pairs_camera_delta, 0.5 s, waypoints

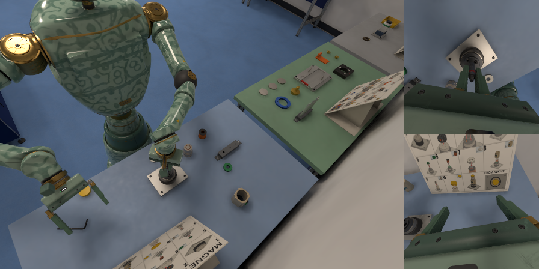R -351 247 635, 55 81 21, -67 57 -47, 110. L -137 126 810, -11 56 82, -97 -22 3, 15. Base. Camera 855, 10 -56 -82

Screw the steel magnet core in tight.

R: position x=+0 y=+0 z=+0 | L: position x=+1 y=+0 z=+0 rotation rx=+0.3 ry=-1.3 rz=-2.0 grip=+14 | base forward=+0 left=+0 turn_left=+0.0
